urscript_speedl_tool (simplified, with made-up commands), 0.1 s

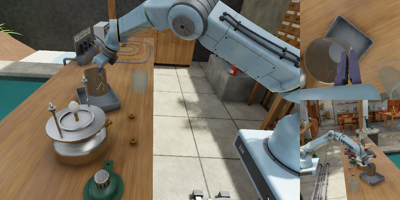R -208 308 710, -49 86 14, 24 -1 97, 3. Base. Camera 460, 3 55 84, 100 -5 0

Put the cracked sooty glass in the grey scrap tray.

speedl(in_tool([-0.046, 0.000, 0.082, 0.00, 0.00, 0.00]), a=5)
rq_move(255)
set_base([0.000, 0.000, 0.00])
